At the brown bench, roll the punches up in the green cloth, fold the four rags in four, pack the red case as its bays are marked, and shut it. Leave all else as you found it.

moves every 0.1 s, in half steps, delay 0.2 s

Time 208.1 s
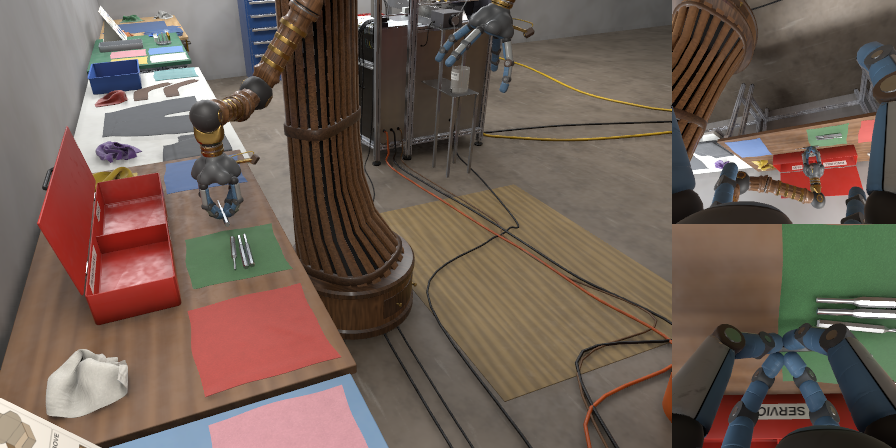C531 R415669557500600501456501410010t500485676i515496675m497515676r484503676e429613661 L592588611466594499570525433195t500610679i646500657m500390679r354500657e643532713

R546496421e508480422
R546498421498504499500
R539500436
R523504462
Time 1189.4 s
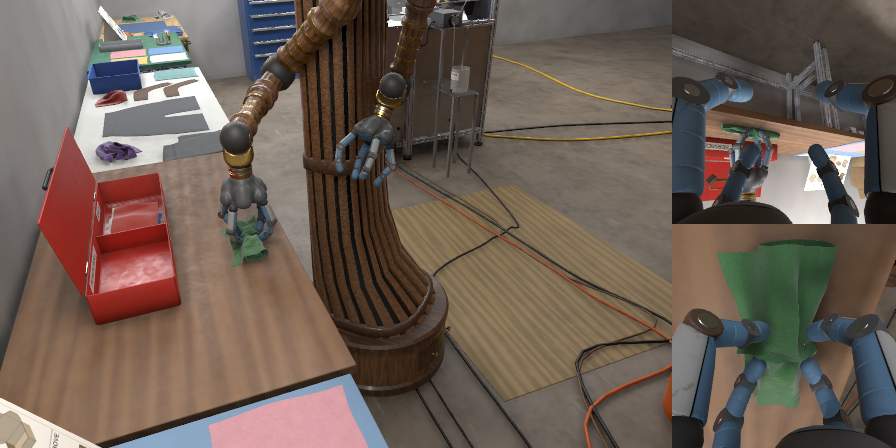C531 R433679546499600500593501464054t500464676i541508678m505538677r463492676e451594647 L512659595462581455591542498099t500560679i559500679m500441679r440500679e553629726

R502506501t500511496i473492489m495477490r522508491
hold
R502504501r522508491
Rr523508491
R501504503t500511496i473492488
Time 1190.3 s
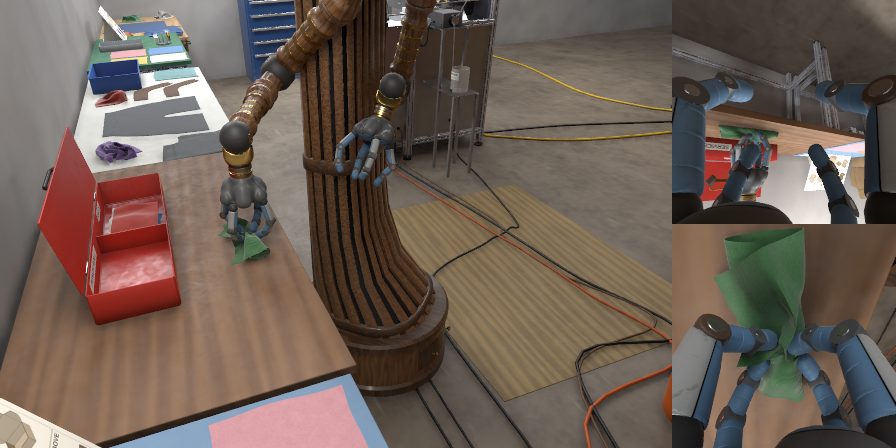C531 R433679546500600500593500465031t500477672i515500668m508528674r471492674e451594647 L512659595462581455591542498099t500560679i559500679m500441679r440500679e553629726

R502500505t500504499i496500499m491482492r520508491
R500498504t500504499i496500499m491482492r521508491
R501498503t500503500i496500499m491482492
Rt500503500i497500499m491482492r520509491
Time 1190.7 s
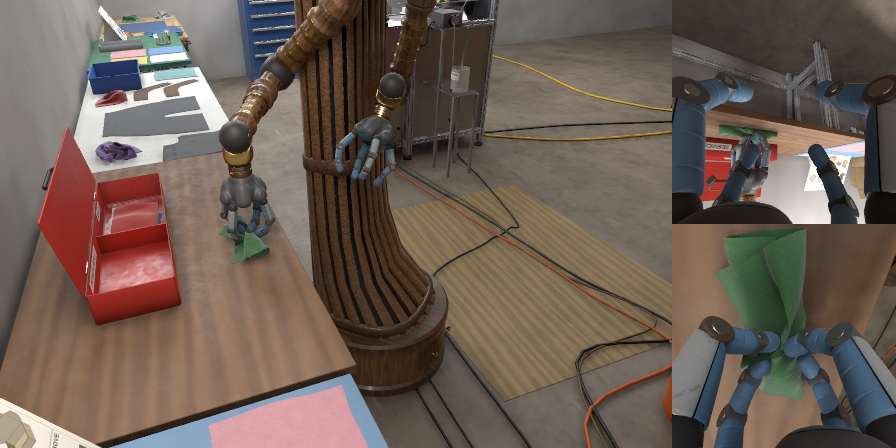C531 R433679546500600500593500465025t500481671i512500668m509526674r473491675e451594647 L512659595462581455591542498099t500560679i559500679m500441679r440500679e553629726

R504498501i496500499m490482491r521509490
R501496503t500503499i496500499m490481491r521509490
R501496503t500504499i495500498m490481491r522509489
Rt500502500i498500500m490484493r519509491
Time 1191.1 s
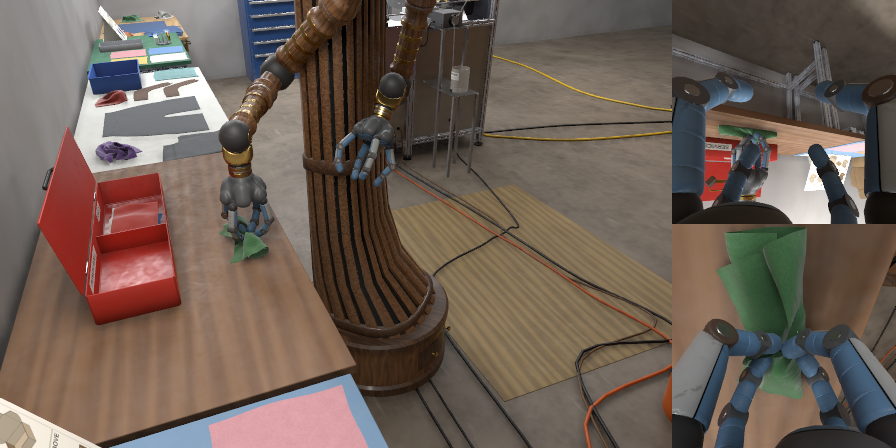C531 R433678546500600500593500464021t500483672i510500669m510523674r475491676e450594647 L512659595462581455591542498099t500560679i559500679m500441679r440500679e553629726

Rt500497502i505500503m490491497r512509495
R504496501t500496503i506499505m490493498r510509497
hold
R502496501i502500502
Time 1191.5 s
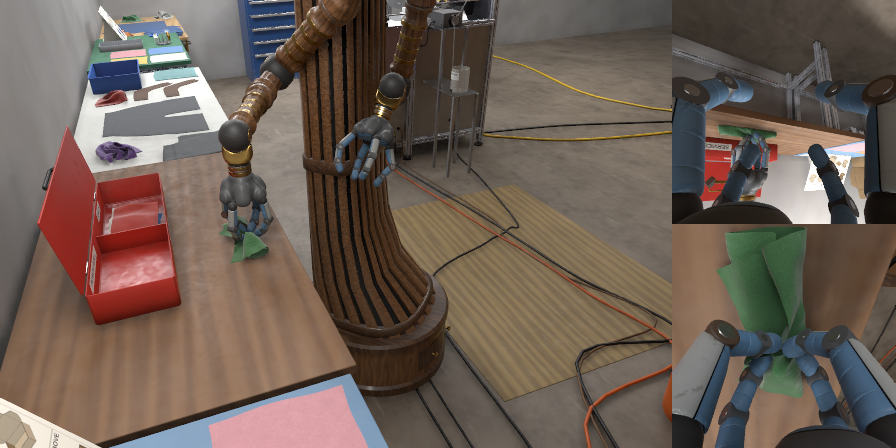C531 R433678546500600500593500464022t500482673i512500671m510523676r475491677e450594648 L512659595462581455591542498099t500560679i559500679m500441679r440500679e553629726

Rt500501500m492491496r512508495
Ri499500500
Rm492490496
Rr513508494
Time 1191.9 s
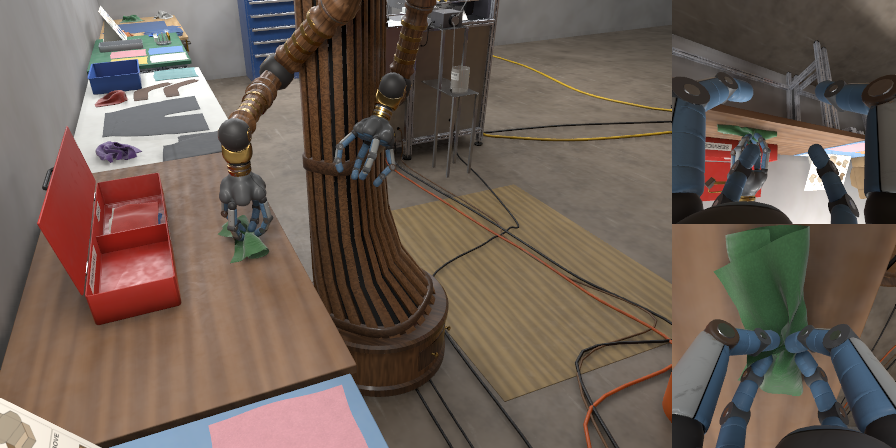C531 R433677546500600500593500464024t500481675i515500674m508524677r474492678e450593648 L512659595462581455591542498099t500560679i559500679m500441679r440500679e553629726

Rt500502499i497500498m492488495r515508493
Ri496500498
R504496500m492487494
Rt500501500r515508493
R502496501
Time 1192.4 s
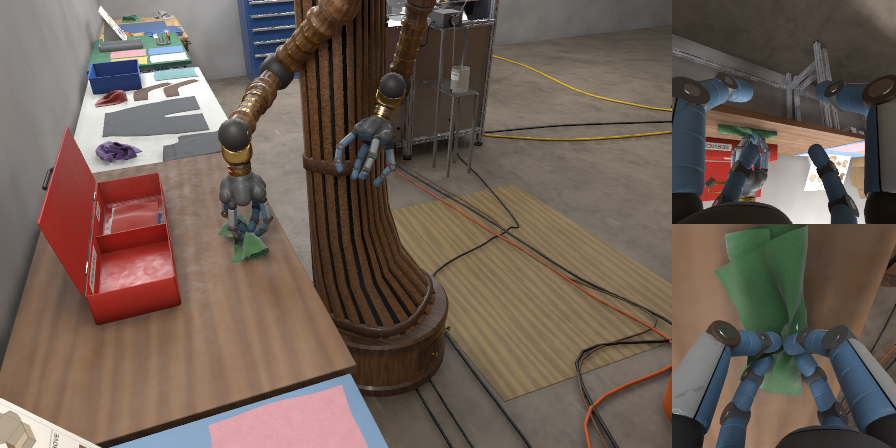C531 R433677546500600500593500464021t500483674i512500673m508523677r475492678e450593648 L512659595462581455591542498099t500560679i559500679m500441679r440500679e553629726

Rt500502500i498500499m492486494r517508492
R502494501t500501500i499500500m492488495r516508493
Rt500501500m492487494
R504494501t500502499i497500499m492485493r518508491
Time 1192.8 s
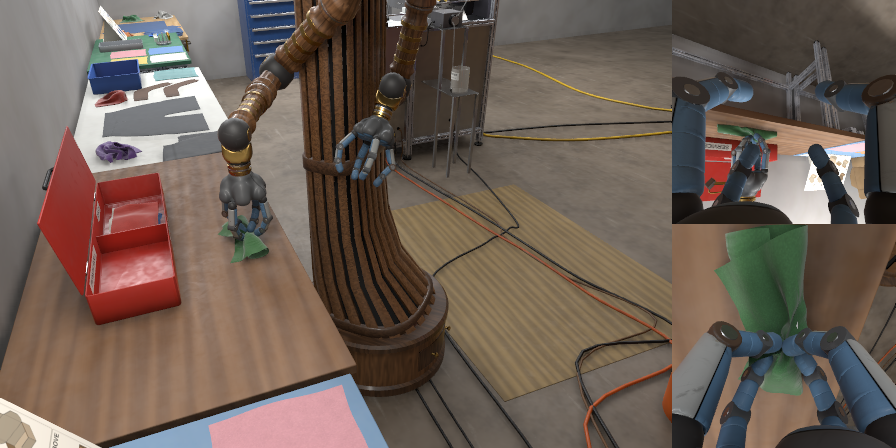C531 R433677546500600500593500464019t500484674i510500672m508523677r475492678e450593648 L512659595462581455591542498099t500560679i559500679m500441679r440500679e553629726

R504494501t500505498i494500497m492482491r521508489
R502494501t500503499i496500498m496489495r513504494
R502496501t500501500i499500500m499497499r506500498
R502496501i498501499
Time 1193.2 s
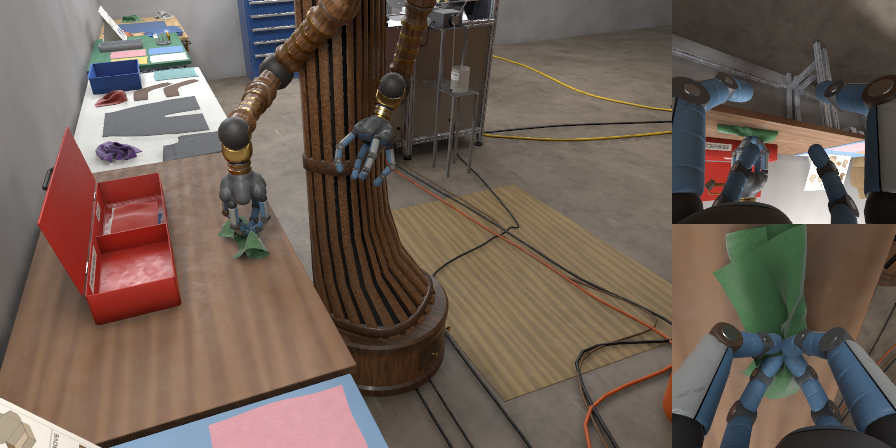C531 R433676546500600500593500464008t500485674i510500672m501512673r486500674e450593648 L512659595462581455591542498099t500560679i559500679m500441679r440500679e553629726

Rt500502499m499496498r507500497
R502496501t500503499i497501499
Rm499495498
R504496501
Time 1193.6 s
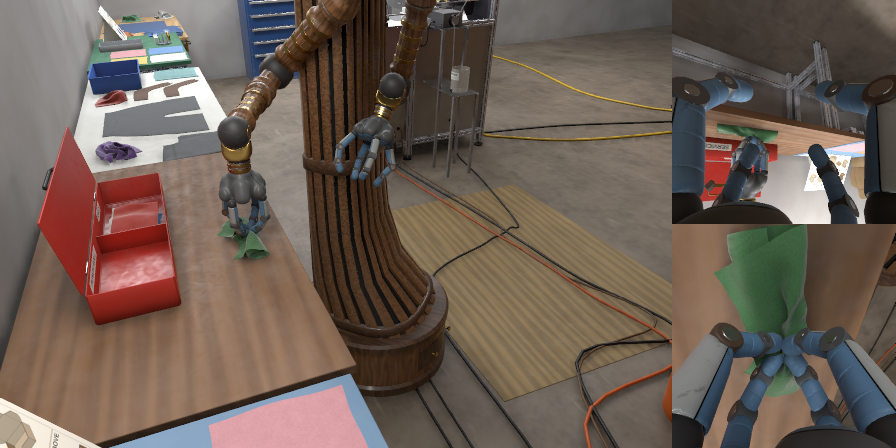C531 R433676546500600500593500464009t500484675i510499673m501513674r486500675e450593648 L512659595462581455591542498099t500560679i559500679m500441679r440500679e553629726

R504496501i496501498r508500496
R502494501t500504498m499494497
hold
R502496501
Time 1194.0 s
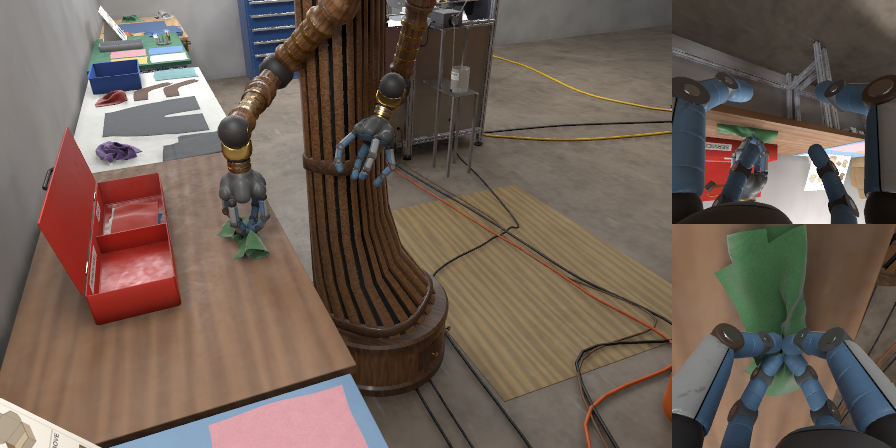C531 R433675546500600500593500464008t500485675i510499673m501513674r486500675e450593648 L512659595462581455591542498099t500560679i559500679m500441679r440500679e553629726

R502496501
hold
hold
hold
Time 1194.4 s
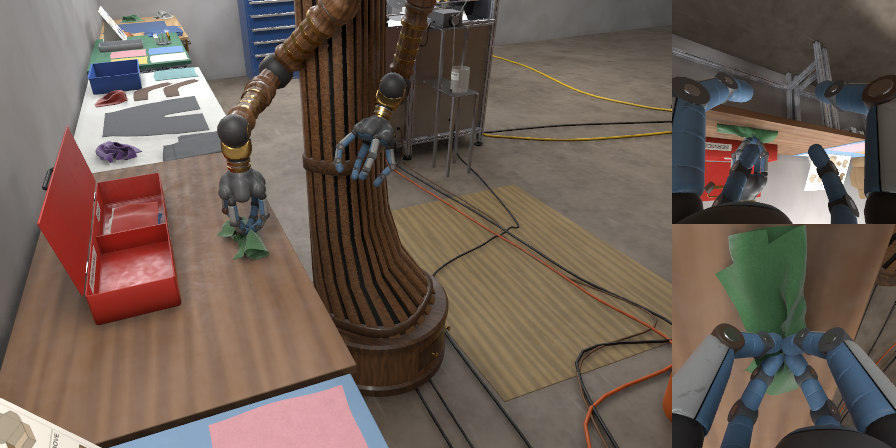C531 R433675546500600500593500464008t500485675i510499673m501513674r486500675e449592648 L512659595462581455591542498099t500560679i559500679m500441679r440500679e553629726

R500500500t500502499i497501499m499496498r506500497
R498502499i498501500m499497499r505500498
R499502497t500501500i499501500m499498499r504500498
Rm499498499
R500500500i500501500m499498499r504500498
R499498502m499499500r503500499
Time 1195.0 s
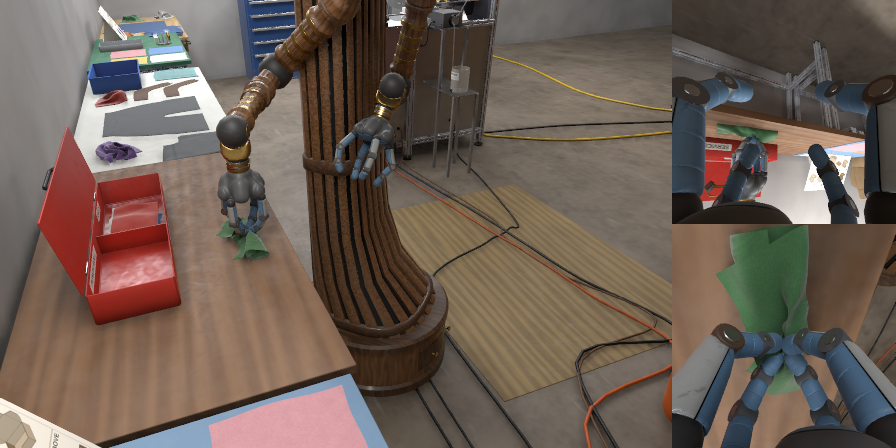C531 R432675546500600500593500464009t500485676i511499674m501513675r486500676e449593647 L512659595462581455591542498099t500560679i559500679m500441679r440500679e553629726

R500498500t500500501i501501500r502500499
R500498500i501501500m499500500r502500499
R500498500t500498501i503500502m499502501r499500500
R500498500t500495501i507500503m499506502r495500501
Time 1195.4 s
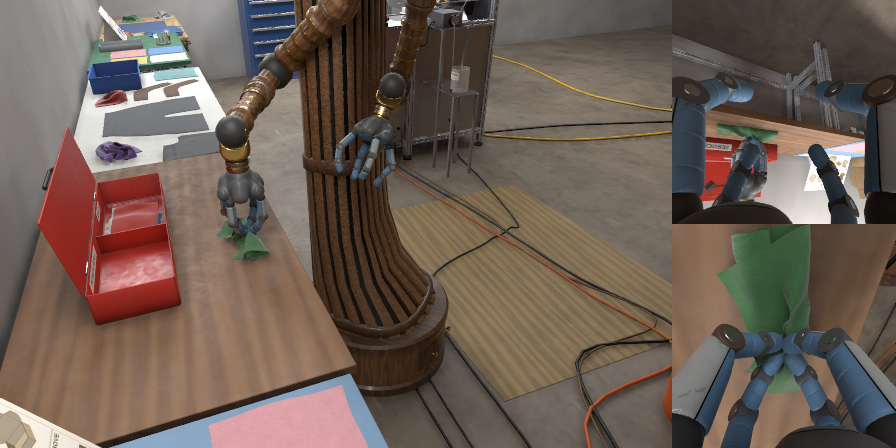C531 R432675546500600500593500464009t500485676i511500675m501514676r486500676e449593647 L512659595462581455591542498099t500560679i559500679m500441679r440500679e553629726

R500498500t500491502i512500504m500510503r490500503
Rm500509503r490500503
Rr493500502
R502500501
